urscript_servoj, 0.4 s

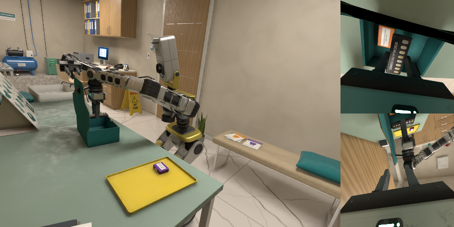R joints 106 29 -77 26 -25 100 -70, 571 -191 308, -2 97 -26, -100 -2 0, 41. L joints 114 5 -101 59 -65 95 -126, 509 11 128, 0 0 -100, 2 -100 0, 44. Torso joints 229. Base. Camera 748 975 476, -57 -76 -31, -82 57 10
servoj([1.8497, 0.5136, -1.3452, 0.4494, -0.4346, 1.7516, -1.2268]) # right
rq_move(161) # right
servoj([1.9965, 0.0892, -1.7633, 1.0351, -1.1288, 1.6625, -2.1984]) # left
rq_move(153) # left
set_torso([0.229])
set_base([0.000, 0.000, 0.0000])

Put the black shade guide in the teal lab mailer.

servoj([1.8497, 0.5132, -1.3452, 0.4509, -0.4345, 1.7502, -1.2260]) # right
servoj([1.9549, -0.1833, -1.7472, 0.7095, -1.1394, 1.6952, -2.2351]) # left
rq_move(179) # left
